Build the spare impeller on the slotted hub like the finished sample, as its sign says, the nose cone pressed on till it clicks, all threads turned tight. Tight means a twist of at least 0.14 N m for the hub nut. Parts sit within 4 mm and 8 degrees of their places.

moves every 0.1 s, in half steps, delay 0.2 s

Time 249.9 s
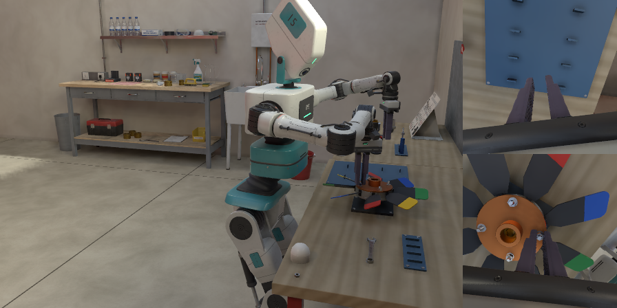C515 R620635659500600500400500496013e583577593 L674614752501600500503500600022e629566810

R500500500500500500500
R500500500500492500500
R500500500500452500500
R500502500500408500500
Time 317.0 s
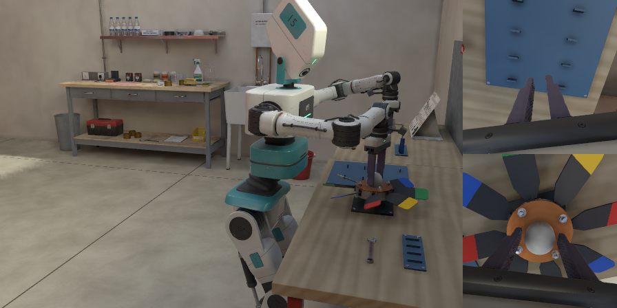C515 R633633659500600500434500424068e588573600 L674614752501600500503500600022e629567810

R500470500
R498436494
R484424467
R467434432e456454449
R453456403e431458427
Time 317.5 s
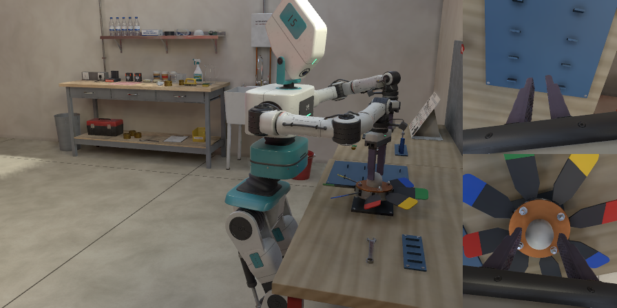C515 R633626659500600500435500424068e588569599 L674614752501600500503500600022e629567810

R446480389e414480420
R442492384
R442494382
R442494382
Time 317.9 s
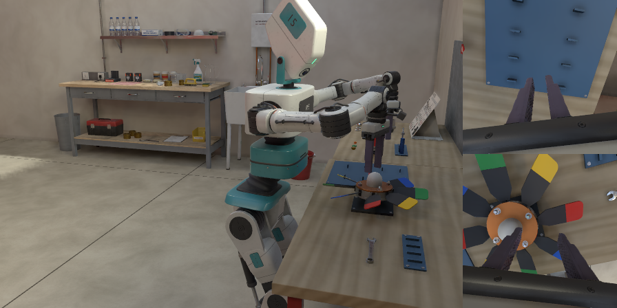C515 R624616640501600500435501424068e574562585 L674614752501600499503501600022e629567810

R442496382
R444496384
R444496384
R444496382
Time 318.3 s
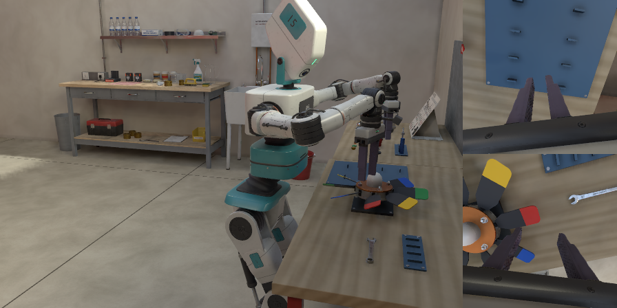C515 R611615614501600500435501424068e550564571 L674614752501600499503501600022e629567810

R444494384
R446494389e421500495
R453496401
R467498428
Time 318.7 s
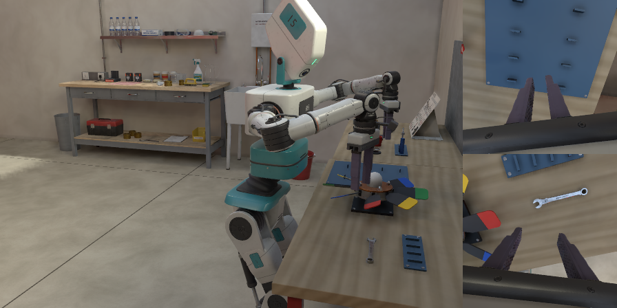C515 R598614588500600500435501424068e529567567 L674614752501600499503501600022e629567810

R479498455
R491498479
hold
R500500500
